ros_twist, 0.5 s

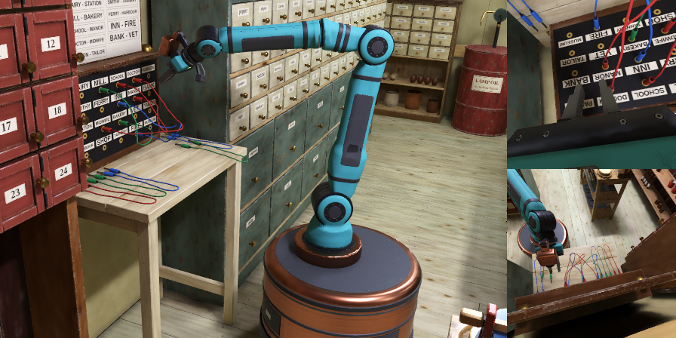R 651 192 276, 77 -1 -64, 2 100 0, 27. Camera -354 1794 678, 35 -86 -36, -92 -39 4

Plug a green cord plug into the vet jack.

twist: {linear: {x: -0.063, y: -0.068, z: -0.212}, angular: {x: 0.00, y: 0.00, z: 0.00}}
gripper: {position: 0.027}
